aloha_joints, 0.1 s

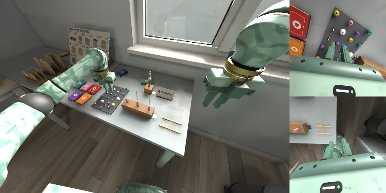R joints 136 47 -108 121 -100 102 -142, 439 -188 212, 0 1 -100, 0 -100 -1, 26. L joints 74 37 -50 79 108 -129 76, 608 293 52, 1 -1 -100, 0 -100 1, 20. Torso joints 205. Base. Camera 205 11 476, 66 9 -74, 14 -99 0
[1.296, 0.647, -0.872, 1.371, 1.890, -2.254, 1.331, 0.19, 2.378, 0.813, -1.882, 2.107, -1.743, 1.772, -2.474, 0.24, 0.205, 0.000, 0.000, 0.000]

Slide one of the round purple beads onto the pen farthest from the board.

[1.250, 0.644, -0.862, 1.370, 1.831, -2.204, 1.290, 0.19, 2.378, 0.813, -1.882, 2.107, -1.743, 1.772, -2.474, 0.24, 0.205, 0.000, 0.000, -0.001]
